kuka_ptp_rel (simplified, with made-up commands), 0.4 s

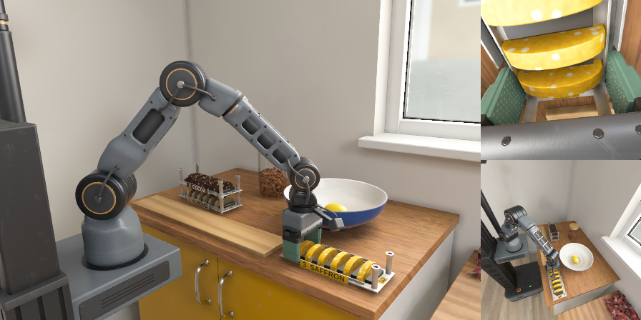R joints 50 33 103 0 44 41, 357 -353 921, 0 0 -100, -100 1 0, 83. Torso joints 518. Base. Camera -378 -805 1362, 73 64 -24, 65 -76 -3

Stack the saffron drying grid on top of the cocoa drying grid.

PTP_REL {A1 -1.24, A2 -6.35, A3 0.38, A4 -3.06, A5 4.23, A6 3.77}
GRIP(72.7)
